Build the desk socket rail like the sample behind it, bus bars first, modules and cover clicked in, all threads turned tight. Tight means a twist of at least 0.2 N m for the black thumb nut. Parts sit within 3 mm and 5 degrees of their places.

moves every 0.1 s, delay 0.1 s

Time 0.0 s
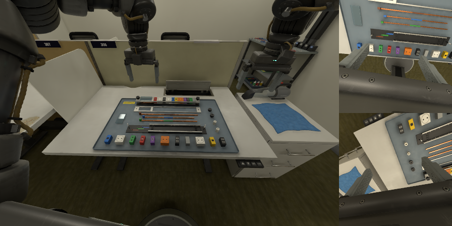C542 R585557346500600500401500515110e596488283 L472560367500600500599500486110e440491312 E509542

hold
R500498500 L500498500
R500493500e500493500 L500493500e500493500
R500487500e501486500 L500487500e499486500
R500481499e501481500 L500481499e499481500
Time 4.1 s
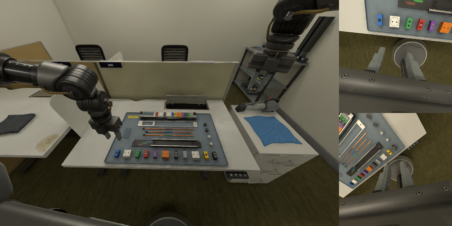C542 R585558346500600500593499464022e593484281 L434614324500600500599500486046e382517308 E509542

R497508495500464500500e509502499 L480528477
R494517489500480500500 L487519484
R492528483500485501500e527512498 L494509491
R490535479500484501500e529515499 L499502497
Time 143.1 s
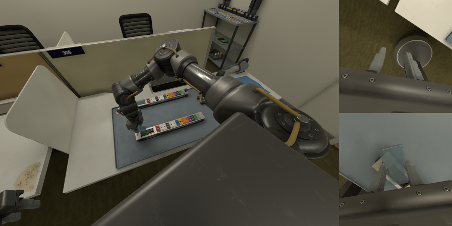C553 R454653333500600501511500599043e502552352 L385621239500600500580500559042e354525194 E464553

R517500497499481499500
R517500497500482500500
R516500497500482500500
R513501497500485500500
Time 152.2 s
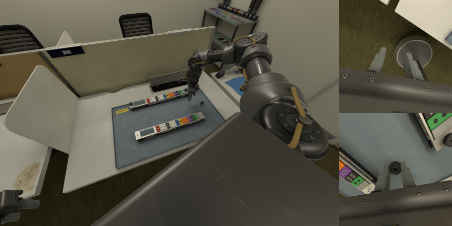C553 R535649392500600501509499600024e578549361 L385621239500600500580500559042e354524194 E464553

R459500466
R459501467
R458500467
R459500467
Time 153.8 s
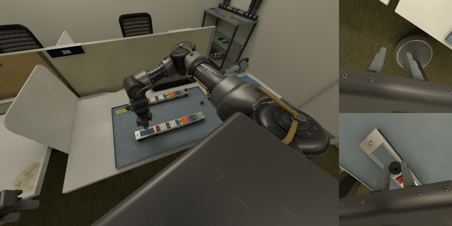C553 R466649335500600500509500600024e513556357 L385620239500600500580500559042e354524194 E464553

R477502482e472494485
R489502490
R497501497
hold
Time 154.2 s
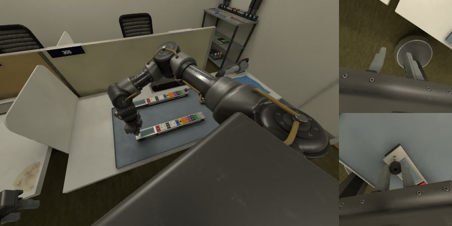C553 R453650325500600500509499600024e501554351 L385621239500600500580500559042e354524194 E464553

hold
R497502500
R494505500
R496507501
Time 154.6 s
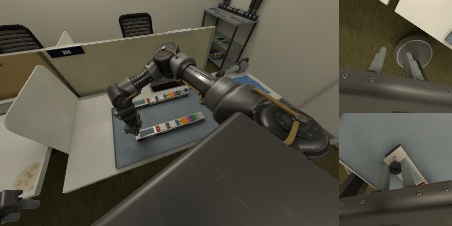C553 R452650325500600500509500600024e500554351 L385621239500600500580500559042e354524194 E464553

R499508501
R500508501
R501508500
R501507500
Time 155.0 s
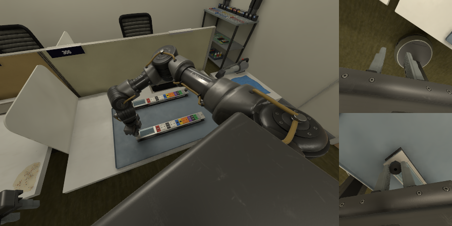C553 R451654325500600500509500600024e499556350 L385621239500600500580500559042e354524194 E464553

R500505500500504500500
R500502500500523500500
R500501500500544500500
R500501500500554500500
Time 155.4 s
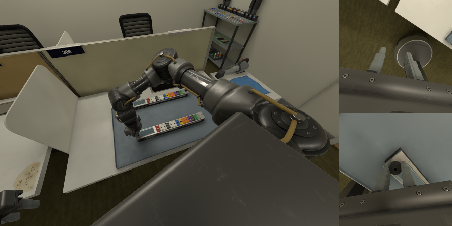C553 R452656325500600500523500597024e500559350 L385621239500600500580500559042e354524194 E464553

R500501500500551500500e501502500
R500501500500532500500
R500501500500511500500
hold
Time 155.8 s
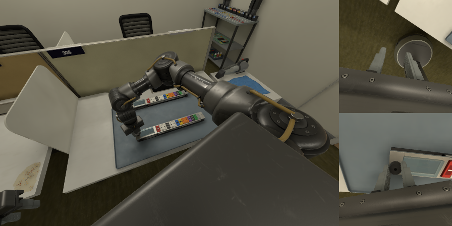C553 R451656325500600500577500564024e500561350 L385621239500600500580500559042e354525194 E464553

hold
R500501500500500500512
hold
hold
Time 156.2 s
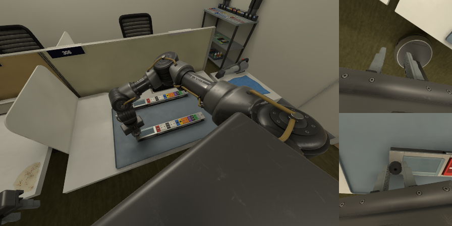C553 R451656325500600500580500560034e500562350 L385621239500600500580500559042e354525194 E464553

hold
R500494500
R500485500
R505483503500498500506
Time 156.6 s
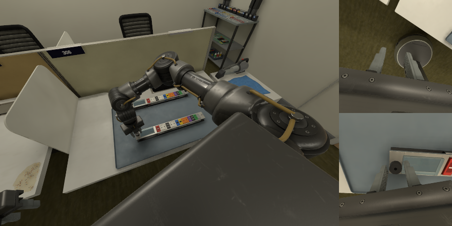C553 R451655325500600500580500560036e500561350 L385621239500600500580500559042e354525194 E464553

R515491509500497500500
R526498516500495500500e523492514
R536500524500493500500
R543500528500491500500 L504501505500501500500
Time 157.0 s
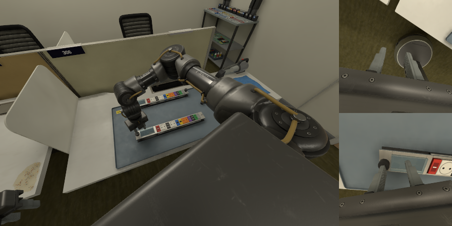C553 R457651329500600500577500564042e506557354 L385621239500600500580500559042e354525194 E464553

R544500527499491500500 L511504513500503500500
R544500528500491500500 L518507523500506500500
R543500528500491500500 L525510532500509500500
R545500529500490500500 L530512539500510500500e513497564
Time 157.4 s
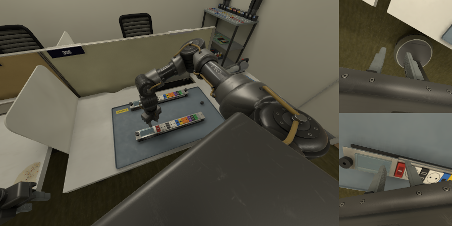C553 R478651342500600500566500575042e526555362 L390623246500600500584500554042e354524203 E464553

R544501529500491500500 L531513540500510500500e528478573
R544500528500491499500 L531512539500510500500e535475570
R545500527500491499500 L530511539500510500500e527500556
R544499527500491500500 L530512539501510500500e515526542
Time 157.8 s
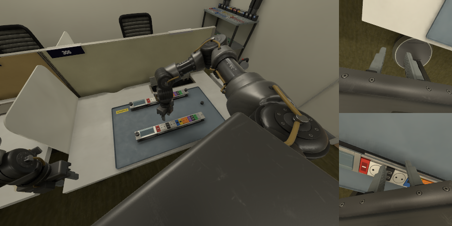C553 R497651355500600500555500584042e546553365 L403629263500600499592501540042e364518233 E464553

R542500527500491500500 L529513538501510500500e512535536
R542500527500491500500 L530513538500510499500e519527537
R544500528500491500500 L531513540500510500500
R545500529500491500500 L531512540501510500500
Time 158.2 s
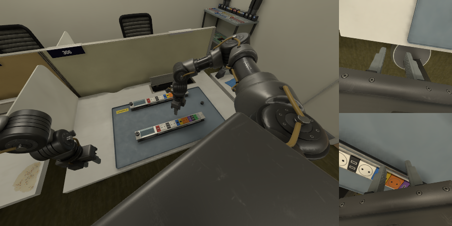C553 R517651367500600500543500590042e567551364 L417635280500600499597500526042e373530251 E464553

R544500528500491500500 L531512539501510500500
R543499527500491500500e530494491 L530512539501510500500
R542499527500491500500 L530513539500510500500
R543500528501491500500 L530513539500510500500e539510529
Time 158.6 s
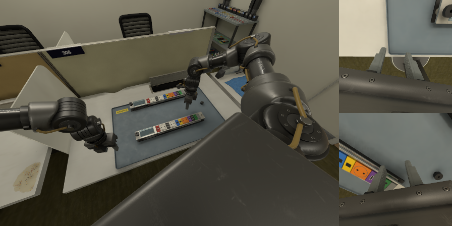C553 R533651378500600500532501595042e581549360 L428639295500600500599500513042e386536266 E464553

R544501528501491500500 L530512539501510500500e541508526
R544502528500491500500 L530512540501511500500
R544506528500491499500e512509494 L530512539501510500500
R538512524501492499500e507510496 L526511535501509500500e536520516
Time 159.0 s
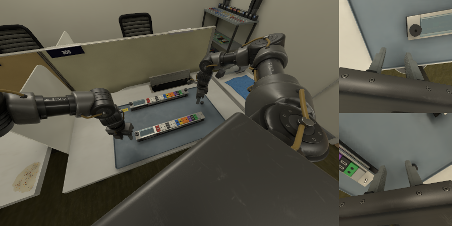C553 R554651392499600500517500598042e591548356 L443645315500600499600500495042e404540278 E464553

R530516519501494500500 L520509527501507500500e528518511
R518513512500496500500 L513506516500504500500e519511508
R507506504 L505502506e508505504
hold
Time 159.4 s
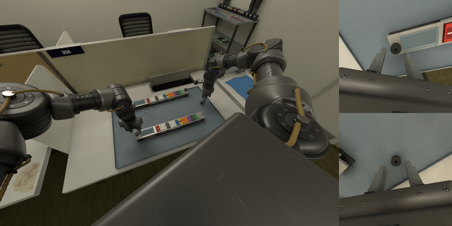C553 R565657398499600500510500600042e592552355 L451648325500600499599500487042e417547284 E464553

hold
hold
hold
R500511501 L500509501
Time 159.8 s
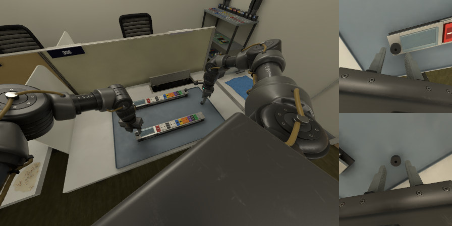C553 R566658399500600500509500600042e592553356 L451649325500600500599500487042e418548284 E464553

R499521501501499500500 L500518502501500500500
R499521500 L500519501e501519500
R500515500 L499513500e499516499
R500507500500500500500 L499506499e499510500
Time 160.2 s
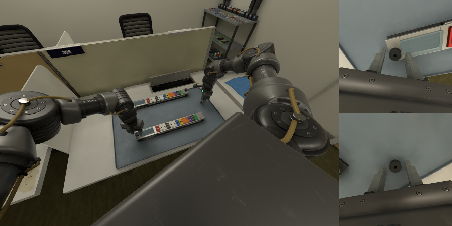C553 R566664399500600500508500600042e590556356 L451654325500600500599500487042e418553284 E464553

hold
R500500499
R500500499500500500460 L500500500500500500479
R500500500500500500460
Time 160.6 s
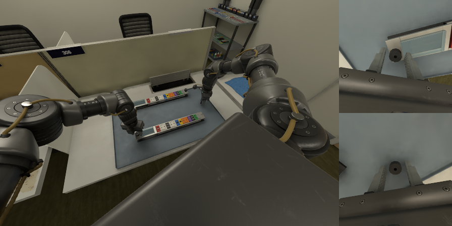C553 R566667399500600500508500600042e589557357 L451656325500600500599500487042e418556284 E464553

R500499500500500500461
hold
hold
hold
R500498500 L500500500500500500496
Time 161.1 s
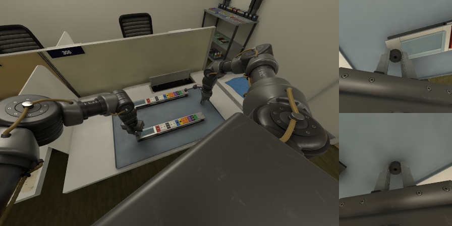C553 R566666399500600500508500600024e589557357 L451656326500600500599500487024e418556284 E464553

R500488500
R500477498
R498470491500498500500
R496468483500495500500
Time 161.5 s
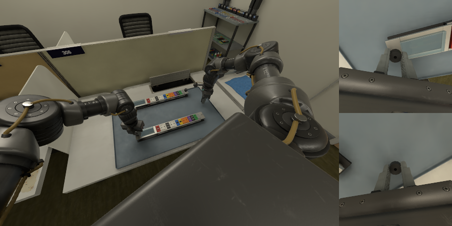C553 R566661399500600501508499600024e591555356 L451656326500600500599500487024e418556284 E464553

R494473472499492500500
R493482464499490500500
R493491460500489500500
R493497459499488500500
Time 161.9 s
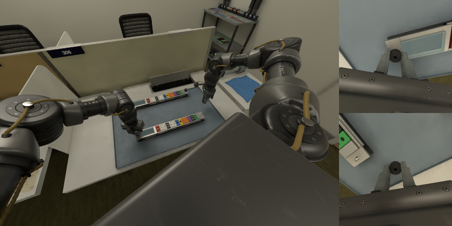C553 R563650388500600501497499600024e601549351 L451656326500600500599500487024e418556284 E464553

R492500460499488500500
R492500462499489500500
R494502468500491500500
R496503478500494500500
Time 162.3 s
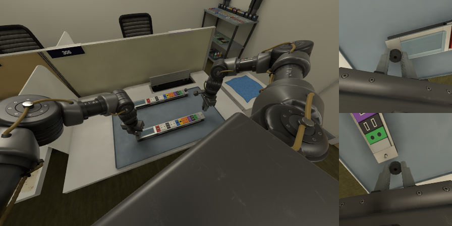C553 R560649368500600500478500598024e607550346 L451656326500600500599500487024e418556284 E464553

R498502488
R499501496499499500500
hold
hold
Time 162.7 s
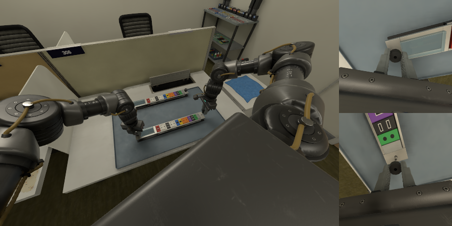C553 R559650364500600500474500597024e608550346 L451656326500600500599500487024e418556284 E464553

R496502500
R493505500
R495507500
R499508500
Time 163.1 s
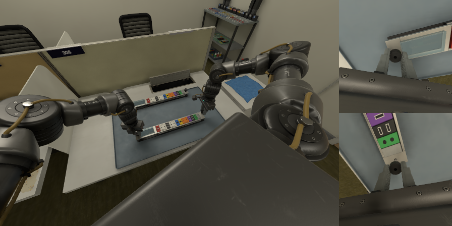C553 R557652364500600500474500597024e607550347 L451656326500600500599500487024e418556284 E464553

R500508500
R500508500
R500507500
R500505500
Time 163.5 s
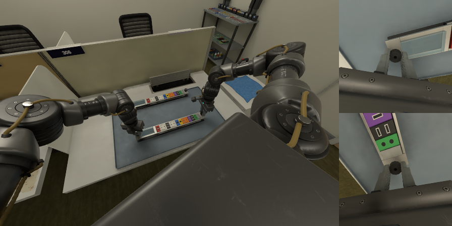C553 R557655364500600500474500597024e605552348 L451656326500600500599500487024e418556284 E464553

hold
hold
R500500500500522500506 L500500500500523500500
R500500500500543500500 L500500500500545500500e502493500
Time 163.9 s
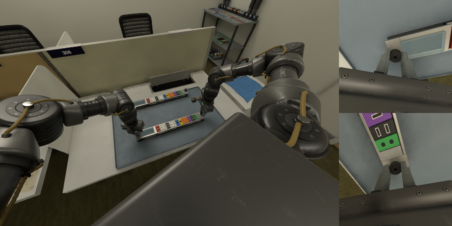C553 R557656364500600500474500597024e605552348 L451656326500600500599500487024e418556284 E464553

R500500500500551500500 L500500500500553500500e501497500
R500500500500551500500 L499499500500553500500e500498500
R500500500500552500500 L499499500500553500500e500499500
R500500500500552500500 L499499500500554500500e499502500
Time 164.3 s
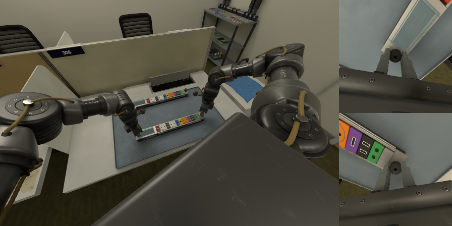C553 R557656364500600500552500586025e605553348 L452656325500600500557500418024e419554284 E464553

R500500500500551500500 L499499500500553500500e499502500
R500500500500552500500 L499499500500554500500e499500499
R500500500500552500500 L499499500501554500500e499497500
R500500500500552500500 L499499501501553500500e500498501
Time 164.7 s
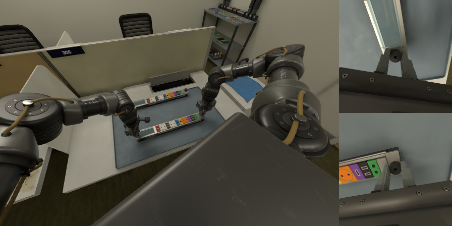C553 R557656364500600500597500525025e606553347 L452656325500600500480500402024e419554284 E464553

R500500500500553500500 L499499501500554500500e502498501
R500500500500552500500 L499499501500554500500e501499500
R500500500500551500500 L499499501501553500500e499500501
R500500500500552500500 L499499501501553500500e498501500
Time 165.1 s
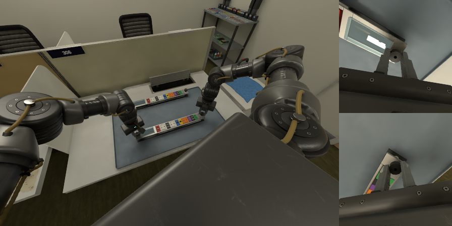C553 R557656364500600500587500450025e606554347 L451656325500600499415500447024e419554285 E464553

R500500500500553500500 L500499501500554500500e500500499
R500500500500551500500 L500499501500553500500e502499501
R500500500500551500500 L500499501500553500500e500500499
R500500500500552500500 L500499501500554499500e499501500
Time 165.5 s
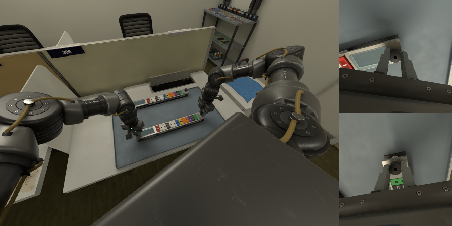C553 R557656364500600500526500403025e606554347 L451656325500600499403500524024e420554285 E464553

R500500500500552500500 L501499501500553499500e500499500
R500500500499552500500 L501499501500554500500e502499501
R500500500500552500500 L501499501500554500500e500500499
R500500500500552500500 L501499501500554499500e498501499
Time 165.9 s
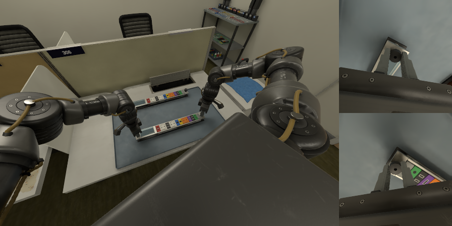C553 R557656364500600500459500409025e606555347 L451657325499600500442500581024e420554285 E464553

R500500500499552500500 L501499500500553500500e500499500
R500500500500551500500 L501499500500553500500e501499501
R500500500500551500500 L501499500500554500500
R500500500500548500510 L501499500500550500510
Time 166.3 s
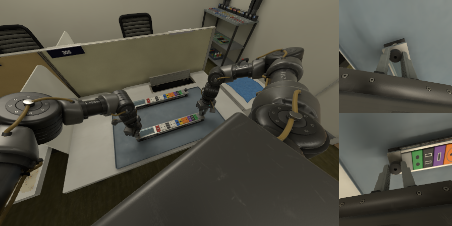C553 R557656364500600500407500464025e606555347 L451656325499600500518500598024e419554284 E464553

R500500500500531500509 L501499499499531500509
R500500500500511500500 L501499499499511500500
R500499500
R500499499500496500500 L499499500500496500500
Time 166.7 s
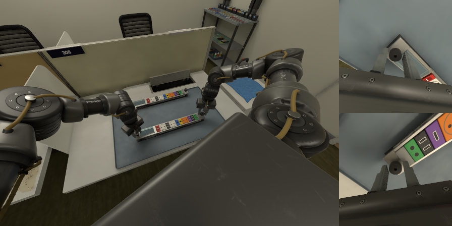C553 R557656364500600500400500510034e606556347 L451656325499600500562501578033e421551285 E464553

R500499499500478500500 L500500500500478500500
R500500500500459500500 L500500500500458500500
R500500500500449500500 L500500500500449500500
R500500500500448500500 L499500500500448500500
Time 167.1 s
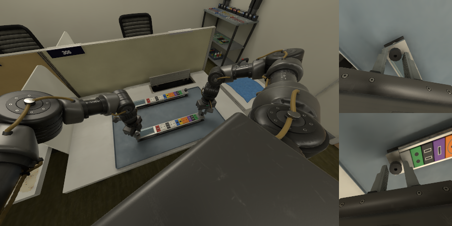C553 R557656364500600500405500469034e607556347 L451656326500600500524501597033e420553285 E464553

R500500500500448500500e500496501 L500500500500448500500
R500500500500448500500 L500500499500448500500
R499499500500448500500 L500500499500448500500
R500500499500447500500 L500500500500448500500
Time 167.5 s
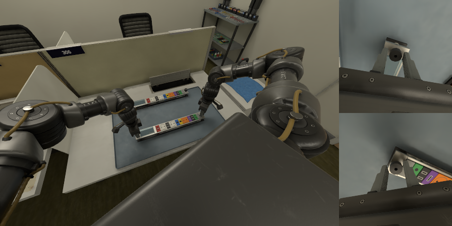C553 R557656364500600500455500411034e606555347 L451656325500600499448501586033e417559283 E464553

R500500499500447500500 L500500500500448501500
R500500500500448500500 L500500499500448501500e499508498
R500499500500448500500 L500500500500448500500e499503499
R500499500500448500500 L500500500500448500500e500500500
